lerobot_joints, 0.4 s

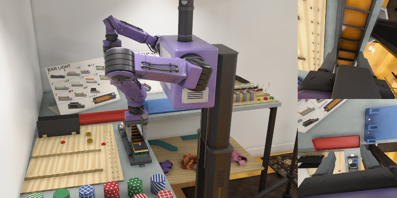R joints 145 101 59 125 -22 -151 -11, 348 -418 1131, 0 -1 -100, -98 -21 0, 66. L joints 109 21 52 135 -82 -65 45, 269 61 904, 0 0 -100, -99 -11 0, 55. Torso joints 819. Base. Camera 378 1251 1540, -13 -93 -36, -99 14 -1
{"right_j1.pos": 144.6, "right_j2.pos": 100.9, "right_j3.pos": 59.0, "right_j4.pos": 125.2, "right_j5.pos": -21.7, "right_j6.pos": -150.9, "right_j7.pos": -11.1, "right_grip.pos": 70, "left_j1.pos": 108.5, "left_j2.pos": 20.7, "left_j3.pos": 51.8, "left_j4.pos": 134.8, "left_j5.pos": -82.1, "left_j6.pos": -65.5, "left_j7.pos": 45.3, "left_grip.pos": 59, "t1.pos": 818.6, "forward.pos": 0.0, "left.pos": 0.0, "turn_left.pos": 0.0}

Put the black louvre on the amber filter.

{"right_j1.pos": 144.6, "right_j2.pos": 100.9, "right_j3.pos": 59.0, "right_j4.pos": 125.2, "right_j5.pos": -21.7, "right_j6.pos": -150.9, "right_j7.pos": -11.1, "right_grip.pos": 70, "left_j1.pos": 108.8, "left_j2.pos": 20.8, "left_j3.pos": 52.0, "left_j4.pos": 134.6, "left_j5.pos": -81.4, "left_j6.pos": -65.5, "left_j7.pos": 45.6, "left_grip.pos": 70, "t1.pos": 818.6, "forward.pos": 0.0, "left.pos": 0.0, "turn_left.pos": 0.0}
